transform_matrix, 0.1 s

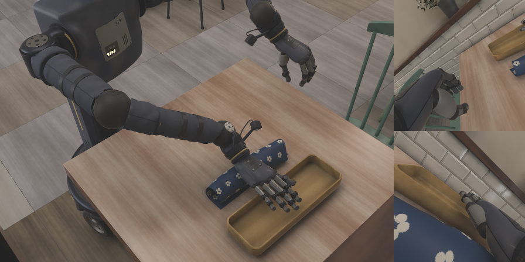R 764 -112 757, 45 -11 -89, 86 -22 47, 29, tips 54 105 75, 27 144 97, 4 153 102, -17 145 97, -40 122 85. L 650 214 896, 17 0 -99, -99 0 -17, 31, tips 15 -24 125, 21 -69 125, 4 -69 125, -13 -70 121, -28 -72 109. Base. Camera 1022 -736 1730, -43 53 -73, 81 59 -5
right matrix: 0.249 0.857 0.451 0.764 0.968 -0.222 -0.114 -0.112 0.003 0.466 -0.885 0.757; gripper: 0.029; thumb: 0.054 0.105 0.075; index: 0.027 0.144 0.097; middle: 0.004 0.153 0.102; ring: -0.017 0.145 0.097; little: -0.040 0.122 0.085
left matrix: -0.003 -0.986 0.169 0.650 -1.000 0.004 0.002 0.214 -0.003 -0.169 -0.986 0.896; gripper: 0.031; thumb: 0.015 -0.024 0.125; index: 0.021 -0.069 0.125; middle: 0.004 -0.069 0.125; ring: -0.013 -0.070 0.121; little: -0.028 -0.072 0.109
base: 0.000 0.000 0.000

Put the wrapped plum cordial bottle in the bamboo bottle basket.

right matrix: 0.249 0.864 0.438 0.760 0.968 -0.224 -0.111 -0.112 0.002 0.452 -0.892 0.783; gripper: 0.028; thumb: 0.055 0.104 0.074; index: 0.027 0.143 0.097
left thumb: 0.015 -0.023 0.125
